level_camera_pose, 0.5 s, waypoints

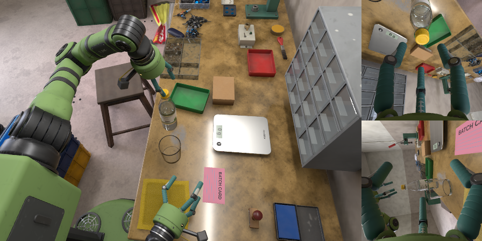R 0 675 192, 50 17 85, 38 84 -39, 102. L -84 543 483, 22 96 18, -86 11 50, 61. Camera 1507, -4 85 53, 100 5 0
R500669298550517585538584461102 L479636371522596518414511550061

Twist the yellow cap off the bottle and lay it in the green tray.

R500672299551517584535585461102 L478647372500600500416500554061
